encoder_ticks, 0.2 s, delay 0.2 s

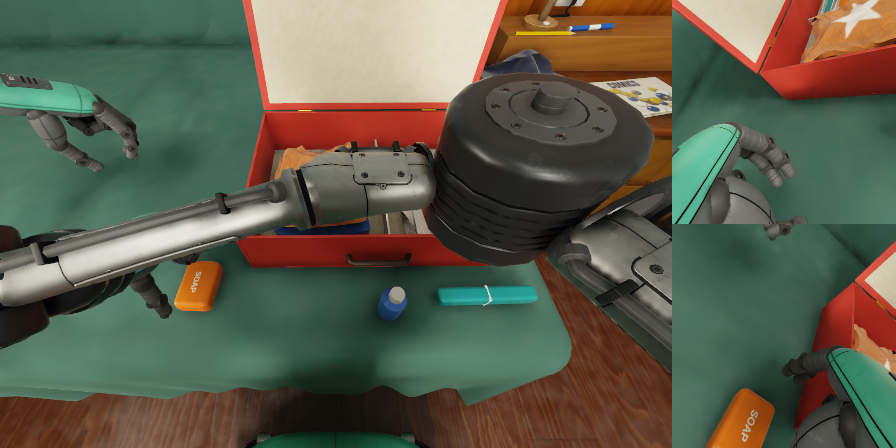R joints 115 -16 -95 91 52 -98 108, 448 221 93, -1 -1 -100, 100 -3 -1, 96, tips 15 -10 124, 24 104 125, 6 104 125, -10 40 66, -21 39 59. L joints 85 75 -49 94 102 -68 -34, 618 359 147, 0 0 -100, -69 73 0, 34, tips 15 -23 125, 24 -71 125, 7 -72 126, -10 -40 66, -22 -39 59. Torso joints 21. Base. Head 0 27. Camera 295 0 435, 56 0 -83, 0 -100 0
3359,1864,969,3084,2643,929,3273,96,15,-10,124,24,104,125,6,104,125,-10,40,66,-21,39,59,3018,2905,1493,3112,3212,1279,1657,34,15,-23,125,24,-71,125,7,-72,126,-10,-40,66,-22,-39,59,21,0,0,2048,2047,2360

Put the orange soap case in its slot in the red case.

3284,1857,966,3064,2567,921,3257,96,15,-10,124,24,104,125,6,104,125,-10,41,65,-21,39,59,3019,2905,1493,3112,3213,1279,1657,34,15,-23,125,24,-71,125,7,-72,125,-10,-41,65,-21,-39,59,21,0,0,2048,2047,2360
